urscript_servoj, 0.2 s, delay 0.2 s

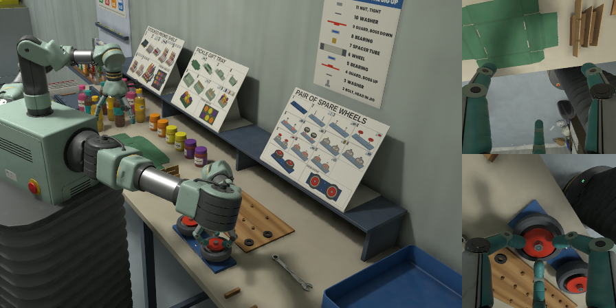R joints 81 96 -100 134 -130 90 105, 261 -434 59, 0 0 -100, 2 100 0, 46, tips 0 -31 133, 27 16 133, -27 15 133. L joints 107 40 -93 104 -114 116 -64, 478 191 250, 0 0 -100, 0 -100 0, 142, tips 0 82 147, 71 -41 147, -71 -41 147. Torso joints 408. Base. Camera -640 -1026 923, 76 46 -46, 54 -84 4
servoj([1.4098, 1.6676, -1.7411, 2.3432, -2.2664, 1.5777, 1.8310]) # right
rq_move(173) # right
set_thumb([0.000, -0.031, 0.133]) # right
set_index([0.027, 0.016, 0.133]) # right
set_middle([-0.027, 0.015, 0.133]) # right
servoj([1.8645, 0.6975, -1.6284, 1.8113, -1.9940, 2.0179, -1.1256]) # left
rq_move(0) # left
set_thumb([0.000, 0.082, 0.147]) # left
set_index([0.071, -0.041, 0.147]) # left
set_middle([-0.071, -0.041, 0.147]) # left
set_torso([0.408])
set_base([0.000, 0.000, 0.0000])

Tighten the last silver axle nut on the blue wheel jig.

servoj([1.4838, 1.6682, -1.5753, 2.3726, -2.2031, 1.8122, 1.7328]) # right
servoj([1.8642, 0.6975, -1.6286, 1.8104, -1.9941, 2.0177, -1.1263]) # left
set_base([0.000, 0.000, -0.0001])
